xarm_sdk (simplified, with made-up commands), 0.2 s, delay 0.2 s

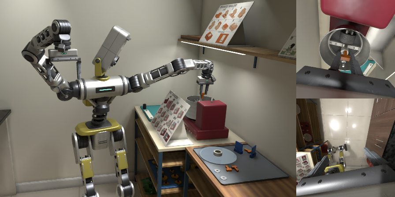R 403 -279 517, 0 0 -100, 0 -100 0, 110. L 120 725 276, -17 5 -98, -27 -96 0, 28. Base. Camera 1559 -487 749, -85 45 -27, 46 89 2
right.set_servo_cartesian([402.7, -279.5, 517.2, -180.0, 0.0, 0.0])
right.set_gripper_position(850)
left.set_servo_cartesian([120.2, 725.1, 276.4, -180.0, 10.0, -15.7])
left.set_gripper_position(213)
base.move(0.0, 0.0, 0.0)

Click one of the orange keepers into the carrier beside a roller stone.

left.set_servo_cartesian([118.2, 725.5, 268.9, -179.9, 6.2, -16.0])
left.set_gripper_position(136)
base.move(-0.1, 0.0, 0.0)
